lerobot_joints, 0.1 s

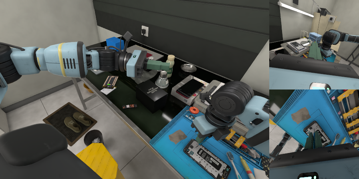R joints 107 16 -80 89 77 -95 21, 519 -30 75, 0 1 -100, 77 -64 -1, 7. L joints 122 64 -99 105 13 29 74, 565 161 287, 34 -94 0, -94 -34 0, 0. Torso joints 359. Base. Camera 201 46 508, 63 41 -66, 55 -84 0
{"right_j1.pos": 107.0, "right_j2.pos": 15.6, "right_j3.pos": -79.9, "right_j4.pos": 88.5, "right_j5.pos": 77.2, "right_j6.pos": -95.3, "right_j7.pos": 21.1, "right_grip.pos": 7, "left_j1.pos": 121.7, "left_j2.pos": 63.7, "left_j3.pos": -99.0, "left_j4.pos": 105.5, "left_j5.pos": 13.0, "left_j6.pos": 29.2, "left_j7.pos": 73.8, "left_grip.pos": 0, "t1.pos": 359.1, "forward.pos": 0.0, "left.pos": 0.0, "turn_left.pos": 0.0}

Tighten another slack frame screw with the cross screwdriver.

{"right_j1.pos": 108.8, "right_j2.pos": 15.9, "right_j3.pos": -82.0, "right_j4.pos": 88.9, "right_j5.pos": 79.1, "right_j6.pos": -93.8, "right_j7.pos": -6.0, "right_grip.pos": 4, "left_j1.pos": 122.0, "left_j2.pos": 63.7, "left_j3.pos": -99.1, "left_j4.pos": 105.6, "left_j5.pos": 12.9, "left_j6.pos": 29.1, "left_j7.pos": 74.0, "left_grip.pos": 0, "t1.pos": 357.7, "forward.pos": -0.3, "left.pos": -0.2, "turn_left.pos": 0.0}
